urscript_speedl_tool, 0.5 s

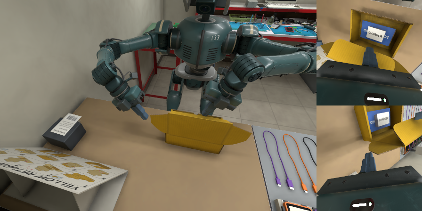R -63 429 372, 54 83 -15, 80 -56 -21, 0. L 169 413 372, -32 94 9, 91 34 -24, 0. Base. Camera 606, -2 71 71, 100 2 0

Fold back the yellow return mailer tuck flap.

speedl(in_tool([0.000, 0.000, 0.000, 0.00, 0.00, 0.00]), a=5) # right
rq_move(255) # right
speedl(in_tool([0.036, -0.022, -0.058, 0.00, 0.00, 0.00]), a=5) # left
rq_move(255) # left
set_base([0.000, 0.000, 0.000])
